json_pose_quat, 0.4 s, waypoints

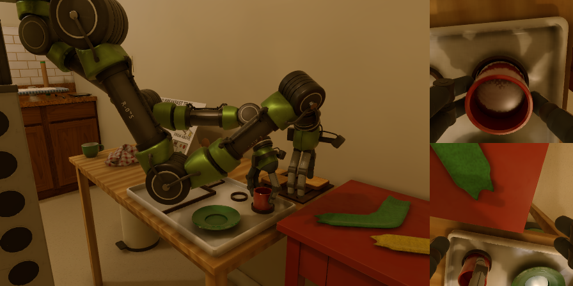R 462 -501 911, 0 0 -100, -95 -33 0, 107, tips 0 -62 146, 12 62 147, -12 61 147. L 483 -353 814, 1 2 -100, -14 -99 -2, 51, tips 0 33 145, 12 -35 146, -12 -34 146. Base. Camera -132 -887 1201, 61 75 -27, 77 -63 -2
{"right": {"position": [0.462, -0.501, 0.911], "rotation": [0.001, 0.814, -0.581, -0.001], "gripper": 0.107, "thumb": [0.000, -0.062, 0.146], "index": [0.012, 0.062, 0.147], "middle": [-0.012, 0.061, 0.147]}, "left": {"position": [0.483, -0.353, 0.814], "rotation": [0.009, -0.997, 0.071, -0.005], "gripper": 0.051, "thumb": [0.000, 0.033, 0.145], "index": [0.012, -0.035, 0.146], "middle": [-0.012, -0.034, 0.146]}, "base": [0.000, 0.000, 0.000]}

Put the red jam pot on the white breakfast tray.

{"right": {"rotation": [0.002, 0.814, -0.581, -0.001], "thumb": [0.000, -0.063, 0.146]}, "left": {"position": [0.484, -0.353, 0.811], "gripper": 0.036, "thumb": [0.000, 0.023, 0.142], "index": [0.012, -0.025, 0.145], "middle": [-0.012, -0.025, 0.145]}}
